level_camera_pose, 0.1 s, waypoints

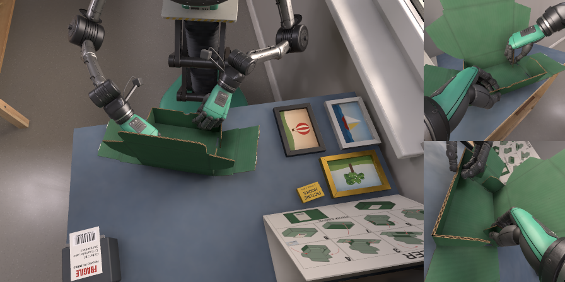R -186 771 310, 2 97 -23, 84 -14 -52, 0, tips 15 43 124, 21 54 126, 3 53 125, -12 52 121, -29 51 110. L -48 750 409, -51 86 0, 18 10 98, 8, tips 18 -37 123, 21 -60 125, 3 -60 124, -12 -60 121, -28 -58 109. Base. Camera 1626, 0 92 40, 100 0 0
R453693328502597477584486448000t500500500i500500500m500500500r500500500l500500500 L488688352449586500518510598008t500500500i500500500m500500500r500500500l500500500 B500500500

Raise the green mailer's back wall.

R453696328502598480584487447000t506540476i497470482m501491496r502490496l497497499 L488685352449586501518510598016t498506501i500498500m500497500r500497500l500494500
